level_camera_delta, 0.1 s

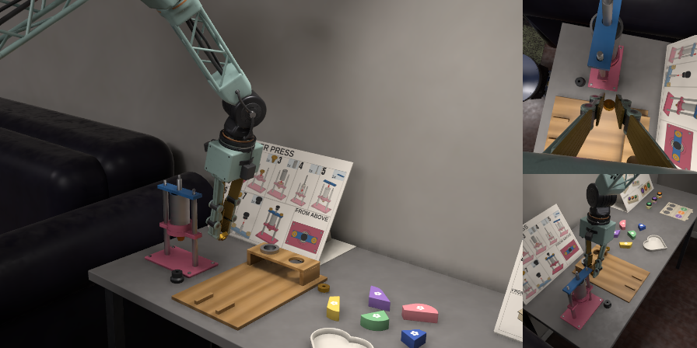R -98 629 1589, -18 97 16, 64 -1 77, 27. Camera 1539, 0 29 96, 100 -1 0

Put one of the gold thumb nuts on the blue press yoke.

R500444501500499504473
